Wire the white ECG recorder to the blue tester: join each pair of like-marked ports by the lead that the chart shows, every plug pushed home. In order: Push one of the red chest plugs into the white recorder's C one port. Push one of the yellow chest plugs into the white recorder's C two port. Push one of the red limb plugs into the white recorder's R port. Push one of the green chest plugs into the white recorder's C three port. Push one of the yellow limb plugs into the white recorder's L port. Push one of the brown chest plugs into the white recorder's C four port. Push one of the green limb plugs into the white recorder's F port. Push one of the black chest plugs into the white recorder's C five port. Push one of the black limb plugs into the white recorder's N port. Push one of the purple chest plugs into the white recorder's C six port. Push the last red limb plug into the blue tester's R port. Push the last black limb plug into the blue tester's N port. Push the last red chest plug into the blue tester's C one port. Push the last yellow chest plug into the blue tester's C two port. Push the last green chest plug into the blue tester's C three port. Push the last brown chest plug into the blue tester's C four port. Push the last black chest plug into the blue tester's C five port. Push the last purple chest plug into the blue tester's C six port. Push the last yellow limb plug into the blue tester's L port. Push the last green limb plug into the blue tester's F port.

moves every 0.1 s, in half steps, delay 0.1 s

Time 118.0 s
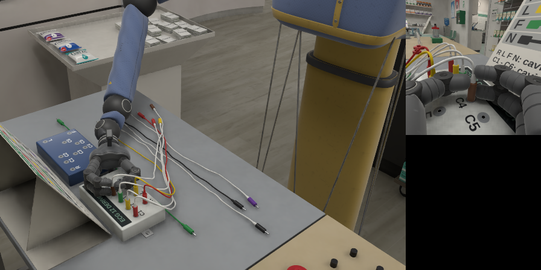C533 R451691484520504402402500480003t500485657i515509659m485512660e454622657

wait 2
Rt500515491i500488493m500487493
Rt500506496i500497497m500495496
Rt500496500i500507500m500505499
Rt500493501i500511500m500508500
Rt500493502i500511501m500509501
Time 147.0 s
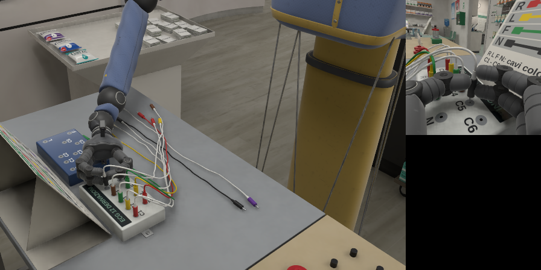C533 R445689492520503402402497479004t500485658i515512660m485513660e454620665

R504506504500500504500
hold
Rt500503499i500497499
Rm500497499
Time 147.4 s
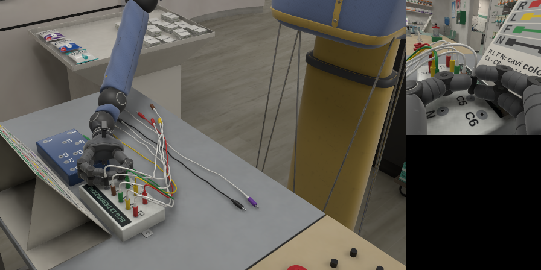C533 R445690492520503402402495479003t500486658i515511660m485512660e455620665

R504498500t500504498m500496498
Rt500505498i500496498
R504502500t500505497m500495498
R502506500t500506497i500496498
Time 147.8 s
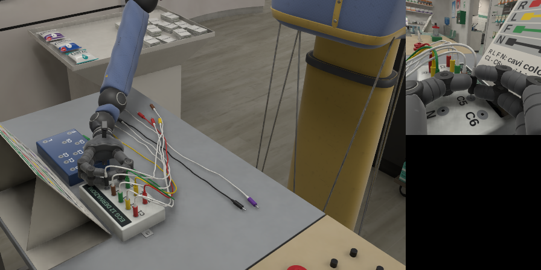C533 R445690492520503402402495479003t500486658i515511660m485512660e455620665

R502506500
Rt500507496i500495497m500494497
hold
hold
